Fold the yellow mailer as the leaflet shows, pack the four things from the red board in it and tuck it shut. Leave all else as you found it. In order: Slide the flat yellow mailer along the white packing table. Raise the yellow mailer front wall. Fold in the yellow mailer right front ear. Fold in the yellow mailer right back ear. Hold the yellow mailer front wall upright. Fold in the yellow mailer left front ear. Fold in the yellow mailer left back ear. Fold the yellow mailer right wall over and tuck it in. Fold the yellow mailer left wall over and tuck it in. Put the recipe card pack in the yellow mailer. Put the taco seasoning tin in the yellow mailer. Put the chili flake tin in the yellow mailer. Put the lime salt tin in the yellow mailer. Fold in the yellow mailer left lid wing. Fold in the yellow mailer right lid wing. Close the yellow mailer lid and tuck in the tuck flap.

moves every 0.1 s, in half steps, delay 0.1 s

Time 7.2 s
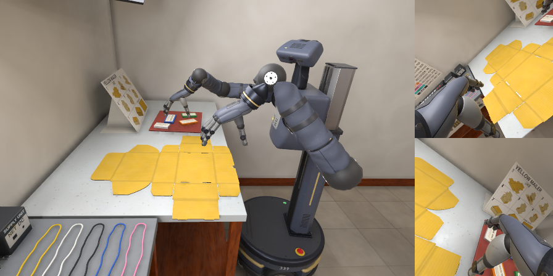C526 R466601531500600500400500509096t515488623i521606624m504606625r487607622l472604602e526582596 L516576410500600500600500491096t515512623i521394624m504394625r487393622l472396602e591582382

hold
R500496500 L500496500
R500484500e500484500 L500484500e500484500
R500470500e500468500 L501470502e502468499
R501456502e500460500 L501458502e500460500
R501448502e499456498 L501448502e493456501
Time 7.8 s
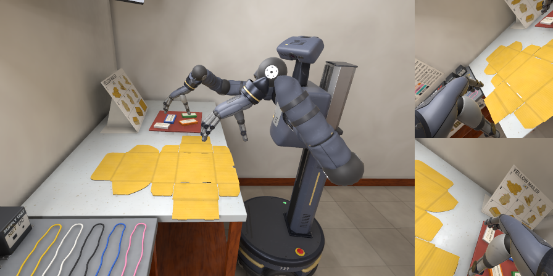C526 R466596531500600500400500509096t515488623i521606624m504606625r487607622l472604602e526579596 L516571410500600500600500491096t515512623i521394624m504394625r487393622l472396602e591578382

R500452500e499456498 L500452500e494458500
R500464500e500464500 L500464500e500464500
R500468500e500466500 L500466500e500466500
R500466500e500466500 L500466500e500466500
R500468500e500466500 L500466500e502466499
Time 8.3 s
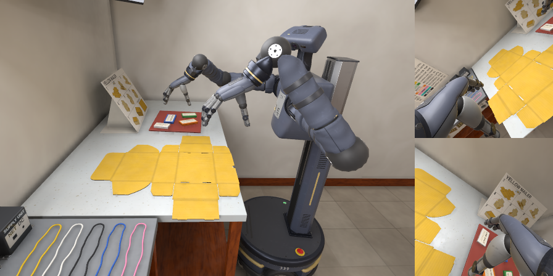C526 R466583531500600500400500509096t515488623i521606624m504606625r487607622l472604602e526565595 L516558410500600500600500491096t515512623i521394624m504394625r487393622l472396602e590565382

R500468500e500466500 L500466500e503466500
R501464502e500464500 L500464500e500464500
R501464502e500464500 L501464502e500464500
R500464500e500464500 L501464502e500464500
R500468500e500468500 L500470500e503466500
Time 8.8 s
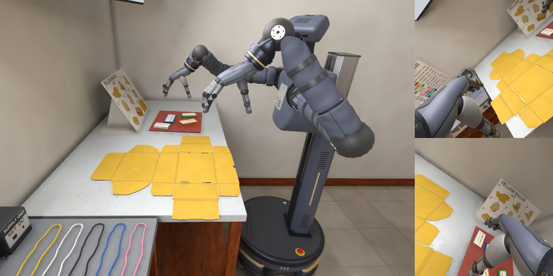C526 R466574531500600500400500509096t515488623i521606624m504606625r487607622l472604602e526558596 L516549410500600500600500491096t515512623i521394624m504394625r487393622l472396602e590557382

R500480500e500476503 L500482500e507474499
hold
hold
hold
hold
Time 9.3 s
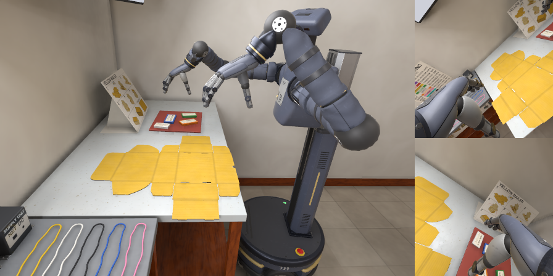C526 R466571531500600500400500509096t515488623i521606624m504606625r487607622l472604602e526553596 L516546410500600500600500491096t515512623i521394624m504394625r487393622l472396602e592552382

hold
B500500498
L500498500 B500500491
B500500479
R500500503 B499500467
R500500506 L498498504 B499500457
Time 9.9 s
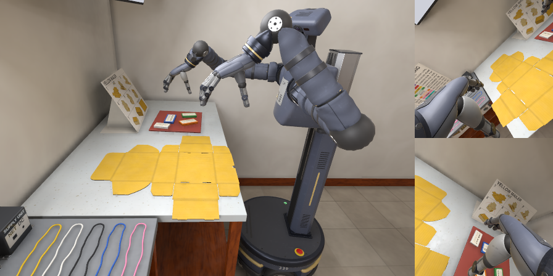C526 R467571535500600500401500512096t515488623i521606624m504606625r487607622l472604602e528553598 L512546413500600500599500488096t515512623i521394624m504394625r487393622l472396602e587552383

L500498506 B499500448
B499500440
R501500502 B498500434
R503500503 B498500429
L501498502 B498500425
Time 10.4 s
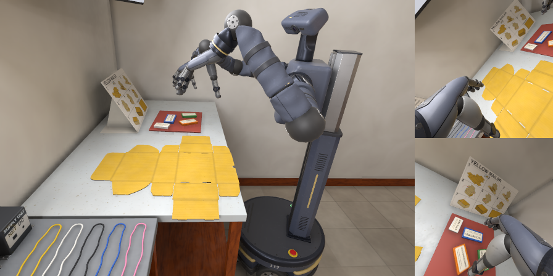C526 R474571567500600500405500532096t515488623i521606624m504606625r487607622l472604602e547553616 L493546437500600500595500468096t515512623i521394624m504394625r487393622l472396602e560552393

B498500423
B499500423
L500500500 B499500425
B498500428
B498500433
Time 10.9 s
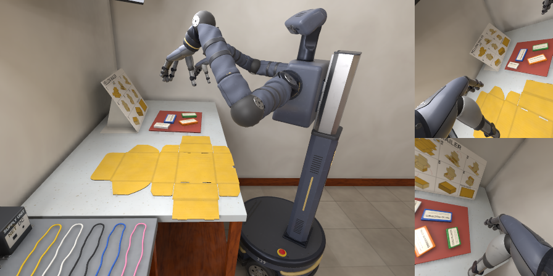C526 R495571607500600500419500558096t515488623i521606624m504606625r487607622l472604602e579553632 L476546477500600500581500442096t515512623i521394624m504394625r487393622l472396602e527552415

R502498499 B499500440
B499500449
B499500458
L500500497 B499500468
R497498497 L502500496 B500500478
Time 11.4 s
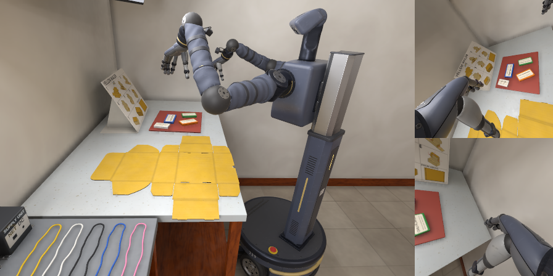C526 R518571631500600500433500575096t515488623i521606624m504606625r487607622l472604602e605553638 L471546509500600500567500425096t515512623i521394624m504394625r487393622l472396602e507552437

B500500489
R497500497 L499500496 B496500498
B487500502
B477500503
B466500502
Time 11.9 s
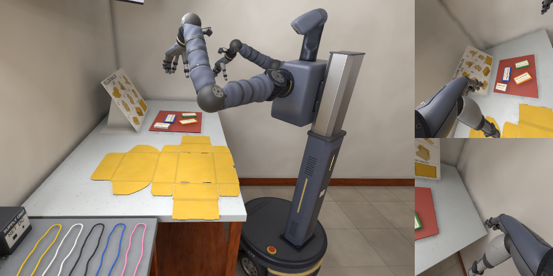C526 R524572632500600500436501577096t515488623i521606624m504606625r487607622l472604602e613553634 L472546512501600500564499423096t515512623i521394624m504394625r487393622l472396602e508552437

B457500502
B449500503
B443500504
B438500504
B435500504
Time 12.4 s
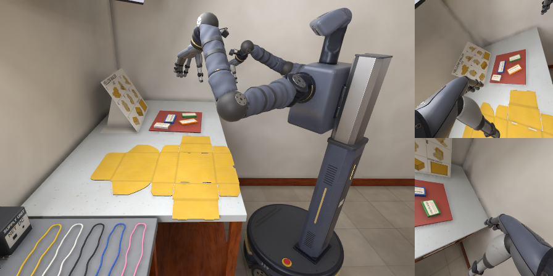C526 R538571613500600500436500577096t515488623i521606624m504606625r487607622l472604602e626553617 L488546492500600500564500424096t515512623i521394624m504394625r487393622l472396602e522552419

B435500505
B437500505
B440500504
B445500503
B452500503
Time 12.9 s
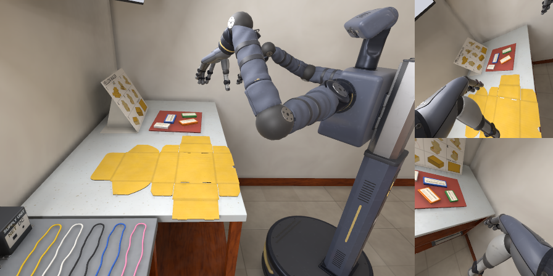C526 R559571584500600500435500576096t515488623i521606624m504606625r487607622l472604602e647553590 L511546463500600500566500424096t515512623i521394624m504394625r487393622l472396602e546552391

B461500503
B471500502
B481500501
B492500501
B499500505
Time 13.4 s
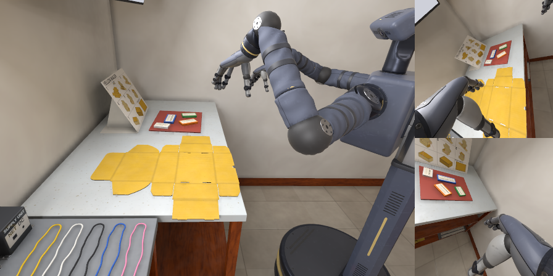C526 R571571568500600500434500575096t515488623i521606624m504606625r487607622l472604602e659553575 L524546446500600500566500425096t515512623i521394624m504394625r487393622l472396602e560552375

B502500513
B503500524
B504500534
R499498496 L500500494 B504500544
L500500497 B505500552
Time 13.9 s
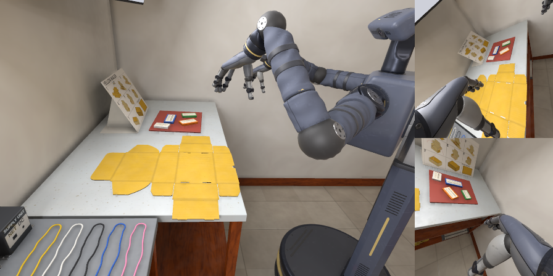C526 R563571562500600500429500570096t515488623i521606624m504606625r487607622l472604602e650553574 L524546437500600500571500430096t515512623i521394624m504394625r487393622l472396602e565552368

R499500498 B506500560
B507500566
L500500497 B507500571
B507500575
R500498497 B508500577
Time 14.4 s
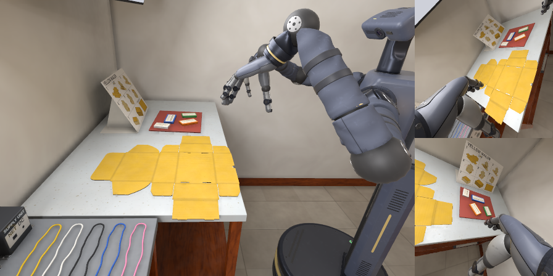C526 R539571535500600500414500552096t515488623i521606624m504606625r487607622l472604602e620553567 L530546404500600500586500448096t515512623i521394624m504394625r487393622l472396602e587553347

B508500578
B508500578
B508500576
B507500572
R501500502 B507500568
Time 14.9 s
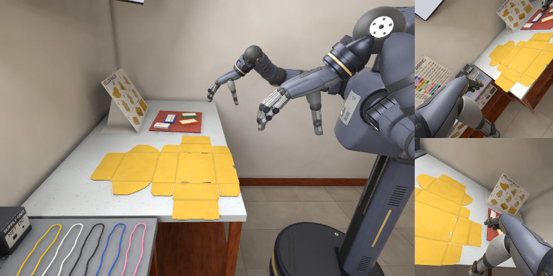C526 R518571494500600500403500524096t515488623i521606624m504606625r487607622l472604602e586552549 L548546367500600500597500476096t515512623i521394624m504394625r487393622l472396602e619553329

B506500561
B505500554
L500498503 B505500545
B504500536
R498500504 B503500526
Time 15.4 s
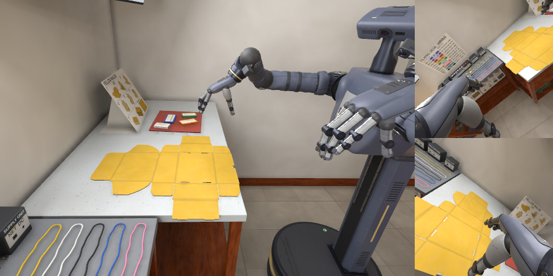C526 R511571461500600500400500502096t515488623i521606624m504606625r487607622l472604602e566553530 L569546343500600500600500498096t515512623i521394624m504394625r487393622l472396602e646553322

L500500503 B502500516
R501500504 L498500504
R501500504
hold
hold
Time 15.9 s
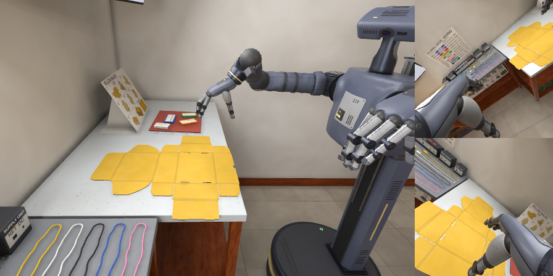C526 R510571453500600500400500497096t515488623i521606624m504606625r487607622l472604602e561553525 L574546339500600500600500504096t515512623i521394624m504394625r487393622l472396602e653552321

hold
hold
hold
hold
L500502500
L500506500502500499500
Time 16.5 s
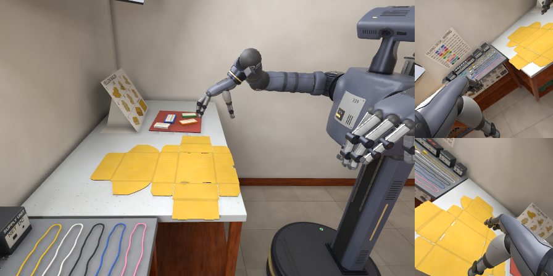C526 R510571453500600500400500497096t515488623i521606624m504606625r487607622l472604602e561553525 L574546339500600500600500503096t515512623i521394624m504394625r487393622l472396602e653552321

L500508500502502499500
L500510500502502499500
L500512503502502499500
L500514503503502497500
L498516501503502497500
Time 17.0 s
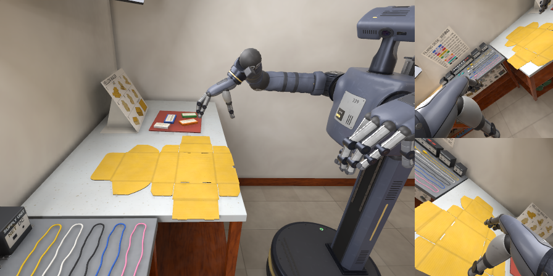C526 R510571453500600500400500497096t515488623i521606624m504606625r487607622l472604602e561553525 L574549339501600502600499502096t515512623i521394624m504394625r487393622l472396602e654553321

L498518501503502497500
L498518504504504499500
L497520508504504499500
L495524510505506496500
L494526511506506498500
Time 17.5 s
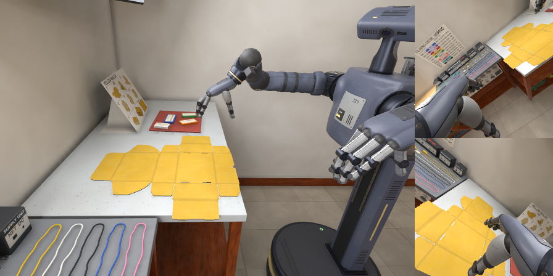C526 R510571453500600500400500497096t515488623i521606624m504606625r487607622l472604602e561553525 L573554341504600505600496498096t515512623i521394624m504394625r487393622l472396602e655555321

L492526512506506498500
L490526516506508498500
L489528520506510498500
L488528523506512498500
L487528527507512496500
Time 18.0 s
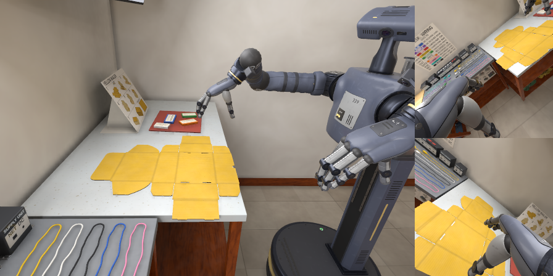C526 R510571453500600500400500497096t515488623i521606624m504606625r487607622l472604602e561553525 L571562345507599510599494490096t515512623i521394624m504394625r487393622l472396602e656555321

L484528530506512498500
L482526534506514498500
L483526538506516498500
L483524541506516498500
L481522545504518499500
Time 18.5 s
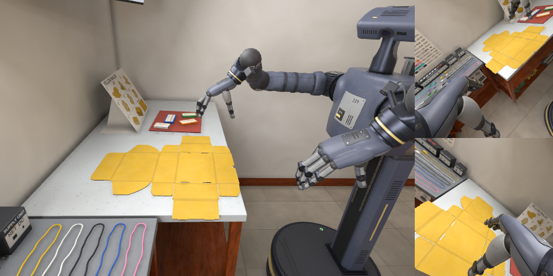C526 R510571453500600500400500497096t515488623i521606624m504606625r487607622l472604602e561553525 L566569355512598515597492476096t515512623i521394624m504394625r487393622l472396602e653554321

L481520548504520499500
L481518551503520500500e470488499
L482516553502520499500
L485514553500520497500
L486510554499520498500
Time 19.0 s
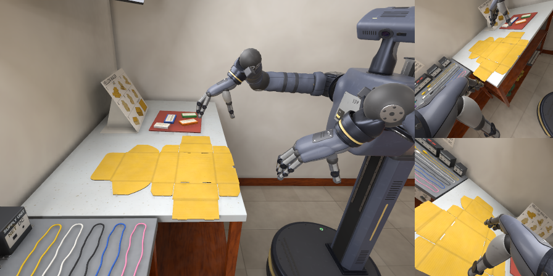C526 R510571453500600500400500497096t515488623i521606624m504606625r487607622l472604602e561553525 L561575369517598514590491458096t515512623i521394624m504394625r487393622l472396602e645550321

L488508553497520500500
L489508552497520500500
L491508550496520498500
L494508548494520500500
L495506544493520501500
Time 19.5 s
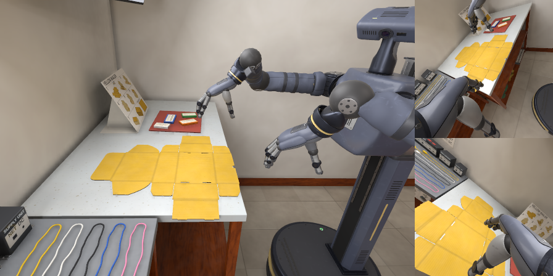C526 R510571453500600500400500497096t515488623i521606624m504606625r487607622l472604602e561553525 L558577384520598506579487440096t515512623i521394624m504394625r487393622l472396602e632543323

L497504539492518499500
L497504537490516498500
L499504533490516498500
L501504528489514499500
L503504524490512501500
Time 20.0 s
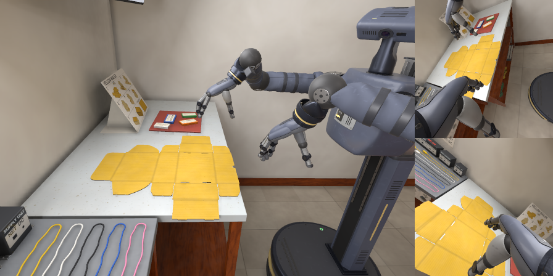C526 R510571453500600500400500497096t515488623i521606624m504606625r487607622l472604602e561553525 L558579392522597495569481430096t515512623i521394624m504394625r487393622l472396602e623538326

L501504520490512501500
L502504517490512498500
L502504514490510498500
L501504510492508499500
L502502506492506499500
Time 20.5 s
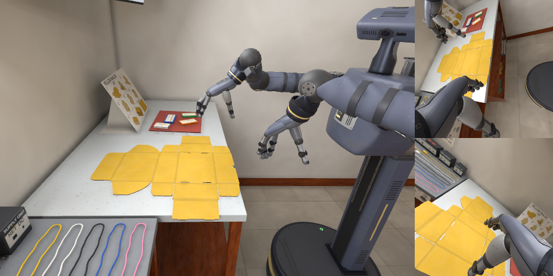C526 R510571453500600500400500497096t515488623i521606624m504606625r487607622l472604602e561553525 L558580397521596483561473425096t515512623i521394624m504394625r487393622l472396602e616534329

L504502505492506499500
L501502504492504499500
L501502504493504501500
L501502502494504500500
L503502500e508450512
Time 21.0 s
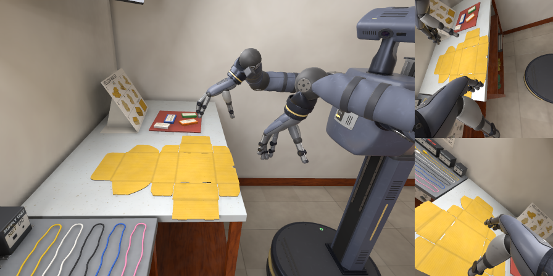C526 R510571453500600500400500497096t515488623i521606624m504606625r487607622l472604602e561553525 L558580398520595475557467425096t515512623i521394624m504394625r487393622l472396602e613532331

L503500500497500500500
hold
hold
hold
Lt500508497i501489495m500510500r500507500l500507504
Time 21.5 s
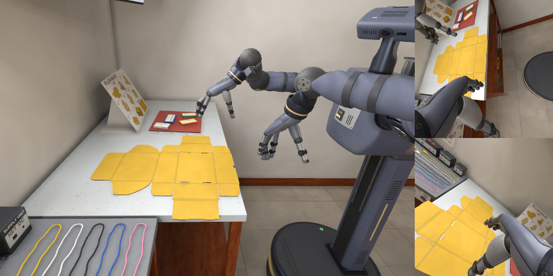C526 R510571453500600500400500497096t515488623i521606624m504606625r487607622l472604602e561553525 L559580398521594473557466425096t515512623i521394624m504394625r487393622l472396602e614525333

Lt501516493i502492497m500519501r500517503l498512506
Lt502518491i503492496m499518501r498519503l496517507
L500500500500502500500i502493496m499517499r497519501l497517506
Li502492496m500518497r498519499l498517504
Li501489493m501518496r500518498l500517502
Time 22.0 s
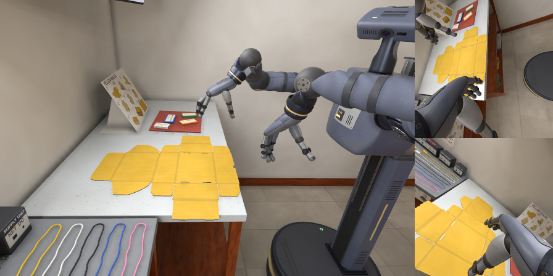C526 R510571453500600500400500497096t515488623i521606624m504606625r487607622l472604602e561553525 L559581397521594473556466425096t517531614i524383619m503417625r485417624l468416611e614525332

Li501490493m501517495r502518497l502516501
Li501492494m501516493r502517495l505516499
Li501489491m501515492r502517494l506515498
Li501489490m501515491r502516493l506515497
Li501490490m500513490r502515492l506514495
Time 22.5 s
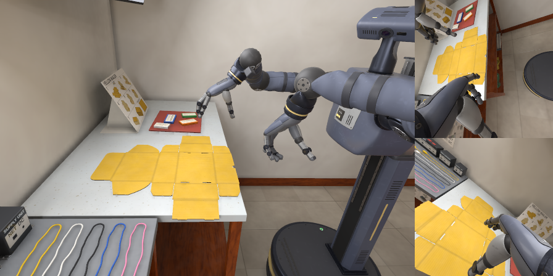C526 R510571453500600500400500497096t515488623i521606624m504606625r487607622l472604602e561553525 L559581397521594473556466425096t517531614i526367608m505445615r487445617l473442611e614525332

Li501492491m500512489r502514490l505514494
Rt500494498i501509496m500492500r500494500l500495503 Lm500511489r502513490l505513493
Rt501485493i502509496m500481501r500485502l499488506 Lm500510488r502512489l505512492
Rt502482491i503508496m499481500r498481503l496483507 Li500499499m501509488r502511488l505510493
Ri502508496m498487502r496481501l496483506 Lm500508487r501510487l504507494
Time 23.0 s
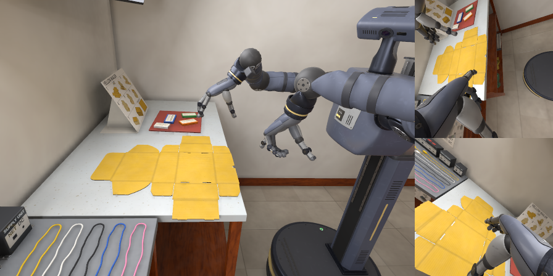C526 R510571453500600500400500497096t515478619i522611622m504593626r487596623l471596607e561553525 L559581397521594473556466425096t517532613i527357597m505464597r491467602l480463601e614525332

Rm500482497r498481500l498483504 Lm500507487r501509487l503504495
Ri501508496m501482496r500482498l500483502 Lm500504488r501505489l503502496
Ri501507496m502482496r502482497l502484501 Lm500501491r500503491l503501496
Ri501507496m501484494r502483495l504484499 Lm500499494r500501493l503501496
Ri501507495m501484492r502483494l506485498 Lm500498495r500500494l503501496
